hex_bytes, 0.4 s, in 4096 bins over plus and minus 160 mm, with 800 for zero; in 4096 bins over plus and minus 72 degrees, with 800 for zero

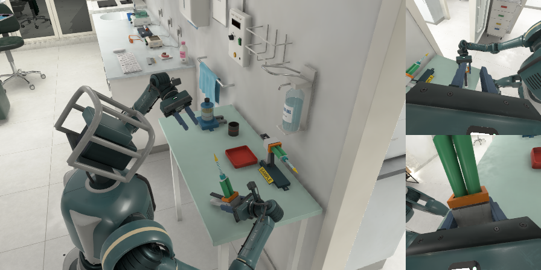R 78 938 908, -65 43 62, 69 0 72, 58. L -60 624 993, 55 50 -67, -82 18 -54, 32. Base. Camera 1000, -1 56 83, 100 3 0

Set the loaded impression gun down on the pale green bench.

7FF8008008008087FF38A800800800800800800B4E800800800
